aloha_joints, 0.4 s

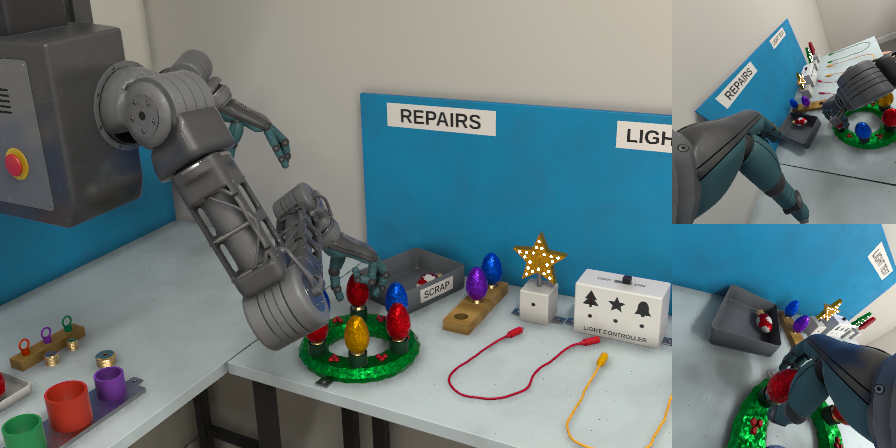R joints -5 34 -23 119 -7 -89 75, 434 -298 901, 0 0 -100, 73 -69 0, 54, tips 15 12 124, 24 81 125, 6 81 125, -10 41 62. L joints 51 20 -56 114 47 -82 20, 455 -61 1126, 0 -3 -100, -61 79 -2, 96, tips 15 12 123, 21 -106 124, 4 -106 125, -13 -107 122. Torso joints 477. Camera -809 -1073 1610, 78 51 -36, 53 -85 -6
[0.883, 0.345, -0.970, 1.982, 0.819, -1.436, 0.353, 1.00, 0.015, 0.012, 0.123, 0.021, -0.106, 0.124, 0.004, -0.106, 0.125, -0.013, -0.107, 0.122, -0.081, 0.591, -0.397, 2.069, -0.125, -1.549, 1.305, 0.56, 0.015, 0.012, 0.124, 0.024, 0.081, 0.125, 0.006, 0.081, 0.125, -0.010, 0.041, 0.062, 0.477]

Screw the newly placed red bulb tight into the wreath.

[0.885, 0.344, -0.969, 1.982, 0.821, -1.439, 0.354, 1.00, 0.015, 0.012, 0.123, 0.021, -0.106, 0.124, 0.004, -0.106, 0.125, -0.013, -0.107, 0.122, -0.134, 1.016, -0.418, 2.092, 0.378, -0.899, 0.743, 0.55, 0.015, 0.013, 0.124, 0.024, 0.081, 0.126, 0.006, 0.081, 0.125, -0.010, 0.041, 0.066, 0.476]
